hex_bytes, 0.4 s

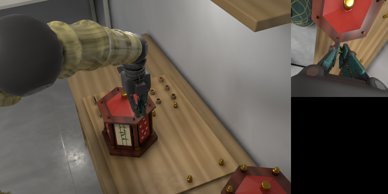R -59 715 784, 1 100 -1, 93 0 37, 10. Base. Camera 974, -3 65 76, 100 5 0

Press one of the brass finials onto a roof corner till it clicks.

A6B4C17B3800800800FFF800800800
